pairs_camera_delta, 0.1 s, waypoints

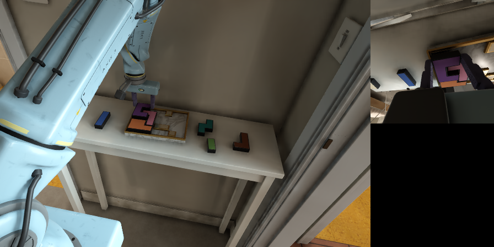R -171 -73 777, -9 77 64, 99 14 -3, 51. Camera 1351, 9 -76 -64

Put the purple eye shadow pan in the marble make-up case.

position x=-1 y=+7 z=+6 grip=-4
